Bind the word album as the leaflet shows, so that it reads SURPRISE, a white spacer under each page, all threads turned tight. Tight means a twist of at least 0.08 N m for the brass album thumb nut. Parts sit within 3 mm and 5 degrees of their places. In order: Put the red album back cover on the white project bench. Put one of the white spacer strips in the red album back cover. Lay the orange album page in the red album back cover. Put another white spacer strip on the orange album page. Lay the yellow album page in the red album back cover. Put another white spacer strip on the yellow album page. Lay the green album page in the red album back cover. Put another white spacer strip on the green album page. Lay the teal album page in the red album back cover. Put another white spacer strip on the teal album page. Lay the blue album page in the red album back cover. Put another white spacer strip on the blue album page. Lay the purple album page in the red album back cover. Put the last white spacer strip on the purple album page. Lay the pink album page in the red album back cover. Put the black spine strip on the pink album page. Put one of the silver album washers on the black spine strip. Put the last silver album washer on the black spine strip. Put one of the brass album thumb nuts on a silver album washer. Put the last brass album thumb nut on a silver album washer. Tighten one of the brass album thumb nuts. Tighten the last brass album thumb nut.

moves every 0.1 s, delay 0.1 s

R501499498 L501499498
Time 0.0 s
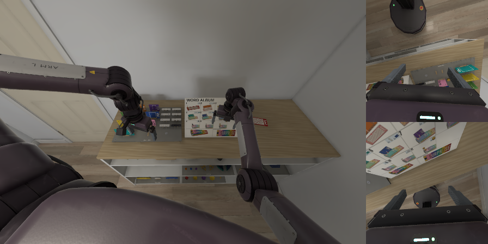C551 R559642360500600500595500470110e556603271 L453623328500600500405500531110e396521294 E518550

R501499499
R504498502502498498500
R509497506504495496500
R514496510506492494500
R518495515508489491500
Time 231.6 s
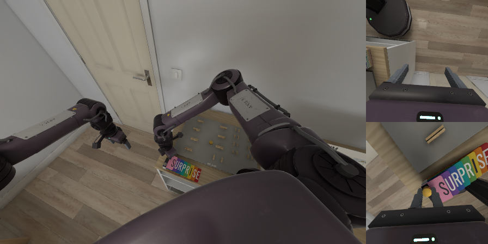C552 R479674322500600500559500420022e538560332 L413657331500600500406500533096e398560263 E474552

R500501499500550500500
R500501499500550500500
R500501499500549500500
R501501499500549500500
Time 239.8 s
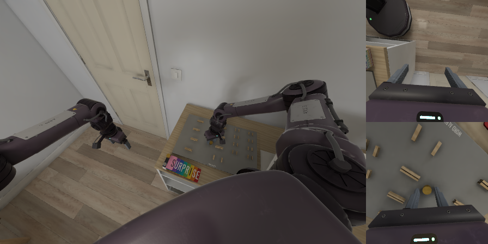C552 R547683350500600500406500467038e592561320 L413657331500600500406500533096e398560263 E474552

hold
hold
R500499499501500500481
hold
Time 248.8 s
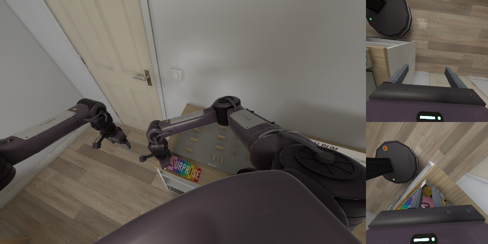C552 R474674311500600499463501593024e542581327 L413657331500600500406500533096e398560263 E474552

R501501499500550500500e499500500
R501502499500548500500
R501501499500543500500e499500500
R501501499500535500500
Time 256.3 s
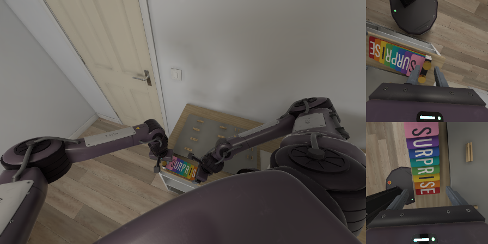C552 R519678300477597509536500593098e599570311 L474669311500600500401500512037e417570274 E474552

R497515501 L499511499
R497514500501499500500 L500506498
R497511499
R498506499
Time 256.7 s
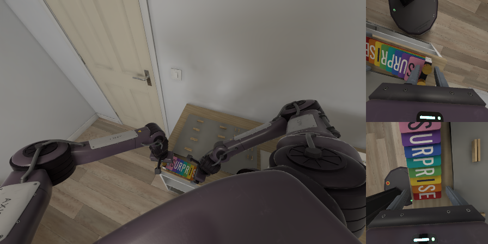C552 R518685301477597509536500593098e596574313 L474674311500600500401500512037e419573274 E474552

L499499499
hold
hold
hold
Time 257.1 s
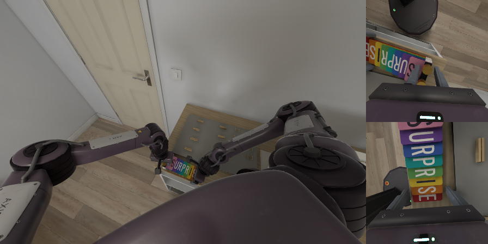C552 R517687301477597509535500594098e595575313 L474674311500600500401500512037e419573274 E474552

L499500499
hold
hold
L499499499
hold
hold
hold
R500500498500500500479 L500499498500500500482
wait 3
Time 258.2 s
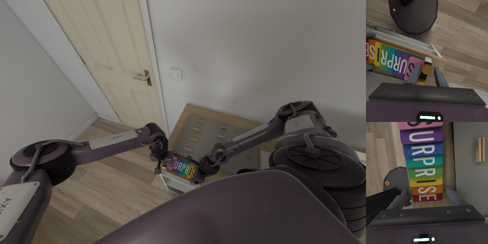C552 R517687301477597509535500594091e595575313 L474674311500600500401500512035e419573274 E474552

hold
L499500499
L499500499500508500500
L499500499500521500495
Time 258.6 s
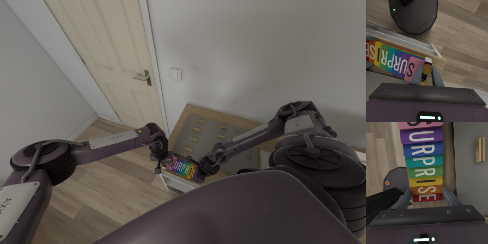C552 R517687301477597509535500594079e595575313 L474674311500600500401500513023e419573274 E474552

L499500499500534500500e505487506
L499500499500543500500
L499499499500547500500
L499499499501548500500
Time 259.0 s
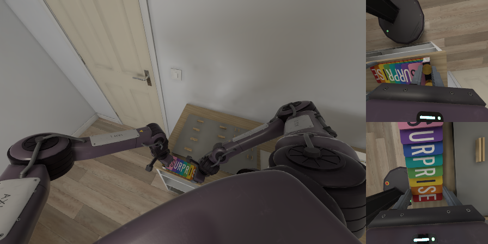C552 R517687301477597509535500593079e594575313 L474674311500600499423500563022e420568276 E474552

L499499499501548500500e509483507
R500499499 L499499499500548500500
L499499499500549500500
L499499499501549500500e513483507
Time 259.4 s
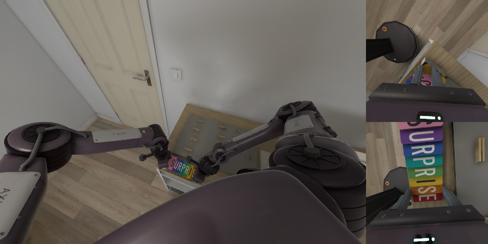C552 R517687301477597509535500593079e595575313 L474674311500600499485501599022e423561279 E474552

L498500500501548500500e510488505
L499500500500548500500e504496501
R500500499500500499500 L499499500500548500500e501501500
L499500500501548500500e500503500
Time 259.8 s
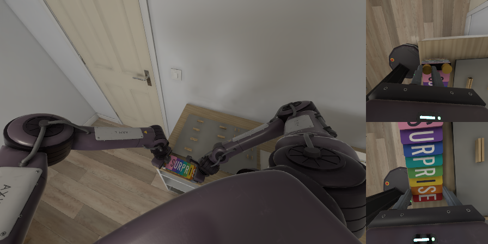C551 R517687301477597509536500593079e594575313 L474675311500600499556500583022e426556281 E474552

L499500500501549500500e500503500
L499500500501549500500e502500501
Re498498503 L499500500501548500500e502499501
L499500500500548500500e501501500
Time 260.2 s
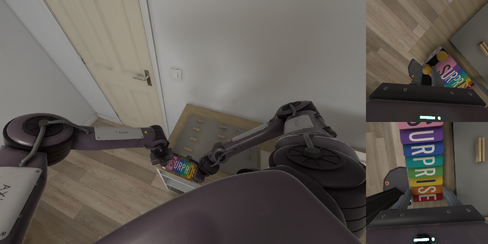C551 R517687301477597509536500593079e594575314 L474674311500600500597500523022e426556281 E474552

L499500500500548500500e501501500
L499500500501548500500e500502500
L500500500501549500500e500503500
L500500500500549500500e499503499
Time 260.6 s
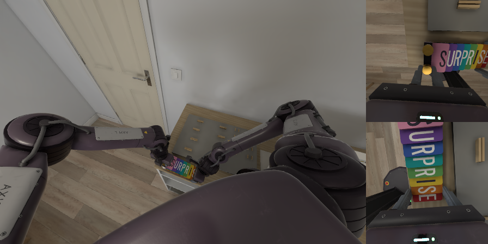C551 R517687301477597509536500593079e594575314 L474674311499600500587500451022e426556281 E474552

L500500500500548500500e501502500
L500500499500548499500e500501500
L500500499500548499500e500501500
L500500499500549500500e501500500
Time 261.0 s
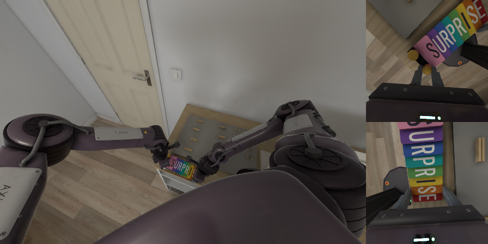C552 R517687301477597509536500593079e594575314 L474675311500600500531500405022e426556280 E474552

L500500499500545500500e503499501
L501500499500539500500e501502500
L500500499500528500500
L500500498500513500500e501502500
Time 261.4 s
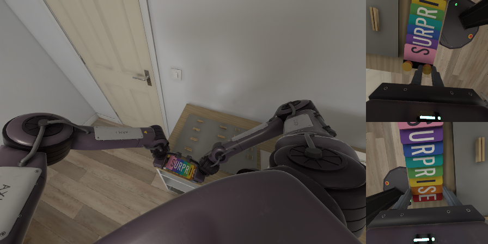C552 R517687301477597509536500593079e594575314 L474674311500600500469500405022e426556280 E474552

hold
hold
hold
L500500498500499500510
hold
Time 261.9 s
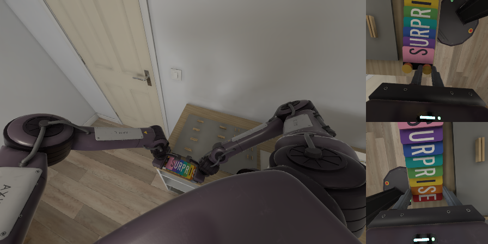C552 R517687301477597509536500593079e594575314 L474675311500600500463500407022e426556280 E474552

hold
hold
hold
hold
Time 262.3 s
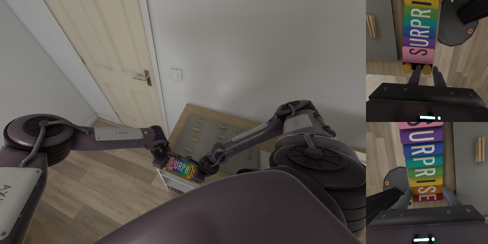C552 R517687301477597509536500593079e594575314 L474675311500600500463500407032e426556280 E474552

L499499499500492500500
L499499499500477500500
L500499499500464500500
L500500498500455500500
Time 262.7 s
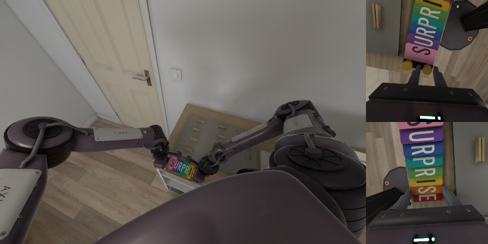C552 R517687301477597509536500593079e594575314 L474675311500600500486500401032e425558280 E474552

L499500499501450500500
L499499499501449500500
L499499498500449500500
L500500498500448500500
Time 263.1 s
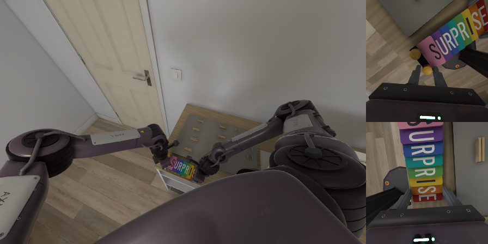C552 R517687301477597509536500593079e594575314 L474675311500600500558500418032e421566277 E474552

L500500498500448500500
L500499498500449500500
L499499499500449500500
L499500499500449500500
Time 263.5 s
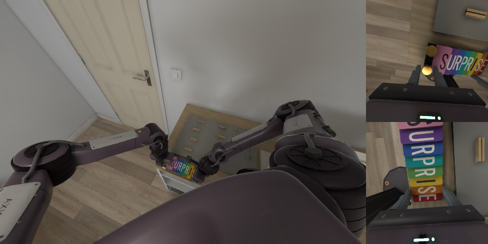C552 R517687301477597509536500593079e594575314 L474675311500600500599500484032e419573274 E474552

L500500498500449500500
L500499498500448501500
L500499499500448501500e501508497
L500500499501449500500e501502500
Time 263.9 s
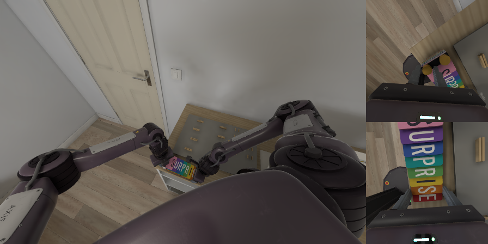C552 R517687301477597509536500593079e594575314 L474675311500600499581501559032e418580271 E474551

L500500498501449500500e501499501
L500499498500449500500e501502499
L500499499500449500500e502501500
L499500499500448500500e501501500
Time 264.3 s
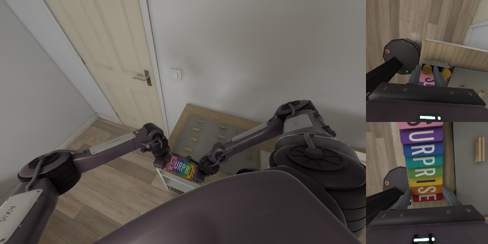C552 R517687301477597509536500593079e594575314 L474675311500600500516500599032e418581270 E474552

L499499499500448500500e501499501
L499499498500449500500e501499501
L500499499500449500500e501500501
L500499499500448500500e501502500
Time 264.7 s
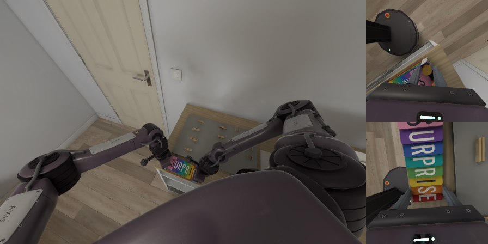C552 R517687301477597509536500593079e594575314 L474675311500600500441500581032e418581270 E474551

L500499499500452500500e501500500
L500499498500459500500
L499499498500471500500e501500500
L499500498500486500500
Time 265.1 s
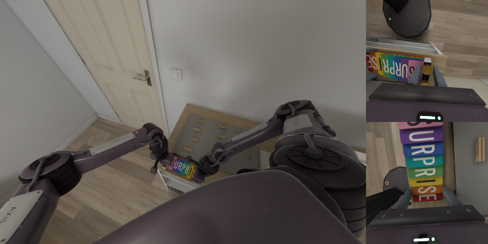C552 R517687301477597509536500593079e594575314 L474675311500600500404500527032e418582270 E474552

hold
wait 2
L500498499
hold
hold
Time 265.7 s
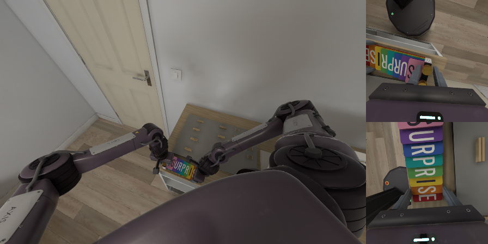C552 R517687301477597509536500593079e594575314 L474675311500600500402500520032e418582270 E474552

L500499499
L500499499501500500500
hold
hold
L499500499500500500487
